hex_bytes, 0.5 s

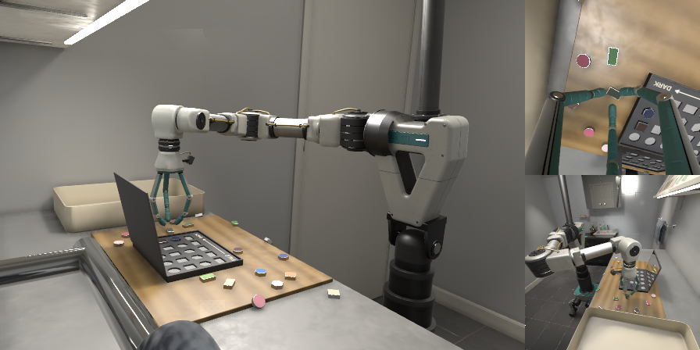R -254 341 1073, 1 100 0, 41 -1 -91, 28, tips 0 -20 199, 18 11 199, -18 10 199. Base. Camera 1228, 1 18 98, 100 -4 0

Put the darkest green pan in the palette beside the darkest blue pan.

8047F58E981E7ED81ED62800800800800800800800800800800800800
